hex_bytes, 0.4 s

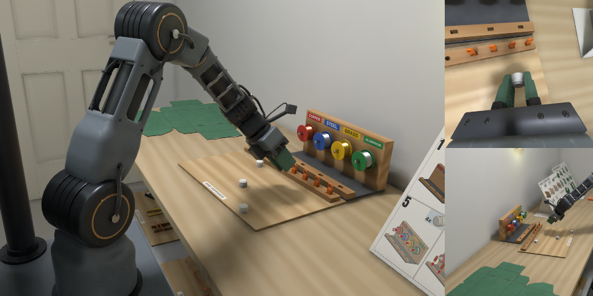R 167 415 955, 66 75 -1, 37 -33 -87, 21. Base. Camera 1314, 1 37 93, 100 -2 0

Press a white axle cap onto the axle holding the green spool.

9898DF9AE81BB28829FF3800800800
